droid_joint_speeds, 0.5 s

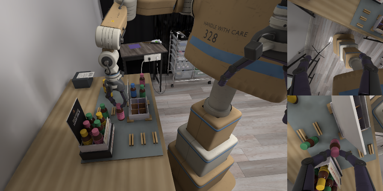R joints 95 15 -117 75 -66 10 19, 453 -203 139, 1 0 -100, -66 75 0, 18, tips 0 -18 146, 0 16 146. L joints 137 31 -96 138 -70 40 -68, 242 192 376, 0 0 -100, 0 -100 0, 126, tips 0 75 146, 0 -74 147. Torso joints 645. Base. Camera 564 300 591, -34 -70 -63, -88 47 -4

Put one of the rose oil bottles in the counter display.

[0.24, -0.03, 0.14, 0.64, -0.11, -0.02, 0.61, 0.97, 0.000, 0.000, 0.000, 0.000, 0.000, 0.000, 0.00, 0.00, 0.00, 0.00, 0.00, 0.00, 0.00, 0.00, 0.000, 0.000, 0.000, 0.000, 0.000, 0.000, 0.001, 0.000, 0.000, 0.000]
